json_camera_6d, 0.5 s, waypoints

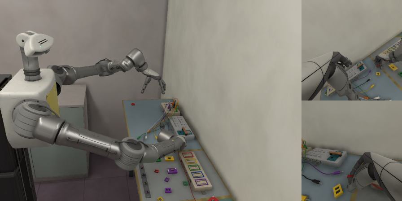R 146 268 1487, -18 45 87, 97 -5 22, 0, tips 18 40 122, 19 61 123, 7 47 70, -11 46 61. L 12 -51 1445, -6 90 42, -98 3 -18, 104, tips 9 10 133, 25 -112 135, 7 -113 135, -11 -113 131. Base. Camera 901, 5 -90 -42
{"right": {"position": [0.146, 0.268, 1.487], "rotation": [-0.140, -0.891, 0.432, 0.974, -0.045, 0.222], "gripper": 0.000, "thumb": [0.018, 0.040, 0.122], "index": [0.019, 0.061, 0.123], "middle": [0.007, 0.047, 0.070], "ring": [-0.011, 0.046, 0.061]}, "left": {"position": [0.012, -0.051, 1.445], "rotation": [0.177, 0.427, -0.887, -0.983, 0.025, -0.184], "gripper": 0.104, "thumb": [0.009, 0.010, 0.133], "index": [0.025, -0.112, 0.135], "middle": [0.007, -0.113, 0.135], "ring": [-0.011, -0.113, 0.131]}, "base": [0.000, 0.000, 0.000]}

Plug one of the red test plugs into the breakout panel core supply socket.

{"right": {"position": [0.149, 0.255, 1.466], "rotation": [-0.137, -0.895, 0.425, 0.977, -0.053, 0.205], "gripper": 0.000, "thumb": [0.019, 0.050, 0.119], "index": [0.021, 0.052, 0.118], "middle": [0.007, 0.048, 0.068], "ring": [-0.011, 0.046, 0.060]}, "left": {"position": [0.013, -0.051, 1.445], "rotation": [0.177, 0.427, -0.886, -0.982, 0.025, -0.185], "gripper": 0.104, "thumb": [0.009, 0.010, 0.133], "index": [0.025, -0.112, 0.135], "middle": [0.007, -0.113, 0.135], "ring": [-0.011, -0.113, 0.131]}, "base": [0.000, 0.000, 0.000]}
